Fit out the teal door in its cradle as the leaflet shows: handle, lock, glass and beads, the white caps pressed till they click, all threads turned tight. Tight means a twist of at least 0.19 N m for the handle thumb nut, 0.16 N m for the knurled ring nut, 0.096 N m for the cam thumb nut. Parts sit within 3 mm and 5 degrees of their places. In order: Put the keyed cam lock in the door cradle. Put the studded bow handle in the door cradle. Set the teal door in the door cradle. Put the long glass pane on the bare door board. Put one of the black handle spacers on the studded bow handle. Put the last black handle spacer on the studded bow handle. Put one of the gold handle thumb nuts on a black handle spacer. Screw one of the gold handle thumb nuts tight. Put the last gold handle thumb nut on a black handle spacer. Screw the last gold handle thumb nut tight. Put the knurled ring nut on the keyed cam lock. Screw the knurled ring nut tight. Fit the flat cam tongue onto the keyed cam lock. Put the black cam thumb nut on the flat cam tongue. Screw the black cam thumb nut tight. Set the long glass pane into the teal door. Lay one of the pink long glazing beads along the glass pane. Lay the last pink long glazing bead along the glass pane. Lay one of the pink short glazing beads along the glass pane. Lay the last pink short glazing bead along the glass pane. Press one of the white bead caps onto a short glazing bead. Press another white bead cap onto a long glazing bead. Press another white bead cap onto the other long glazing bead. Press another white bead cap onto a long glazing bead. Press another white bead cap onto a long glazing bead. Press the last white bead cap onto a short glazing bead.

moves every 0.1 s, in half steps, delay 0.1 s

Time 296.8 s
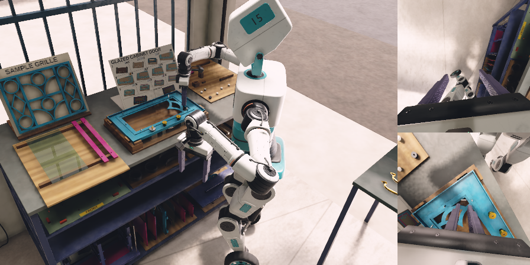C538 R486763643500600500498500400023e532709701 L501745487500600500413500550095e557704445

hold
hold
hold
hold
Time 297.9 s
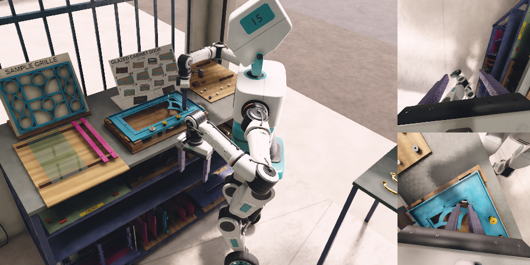C538 R486766643500600500504500400023e532709702 L501745487500600500413500550095e557704445

R500508500
R500510500
R500512500
R500512500
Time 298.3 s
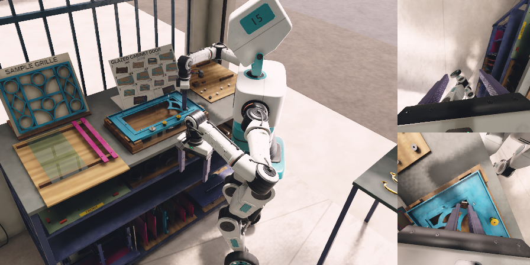C538 R486768643500600500504500400023e532710702 L501745487500600500413500550095e557704445

R500510500
R500510500
R500510500
R500508500
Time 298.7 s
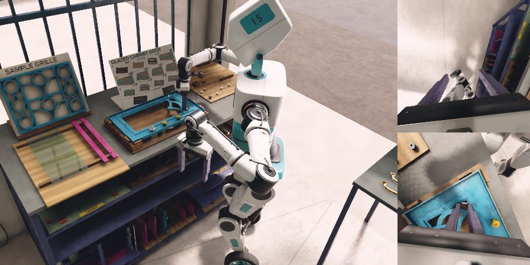C538 R486771643500600500504500400023e533711702 L501745487500600500413500550095e557704445

hold
hold
hold
R500500500500498500497
hold
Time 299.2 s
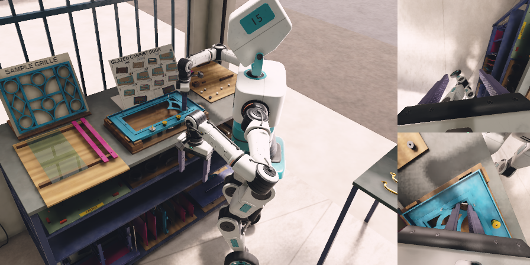C538 R486771643500600500505500400023e533712702 L501745487500600500413500550095e557704445

R500500500500500500500
hold
hold
R502500500
R504500499
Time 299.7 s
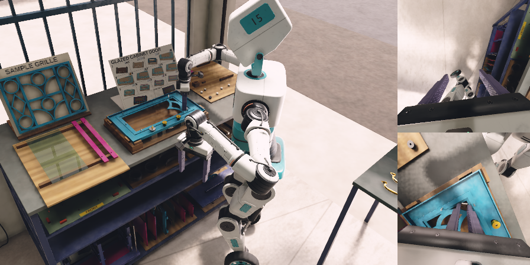C538 R486771643500600500505500400020e533712702 L501745487500600500413500550095e557704445

R504500501
hold
hold
hold
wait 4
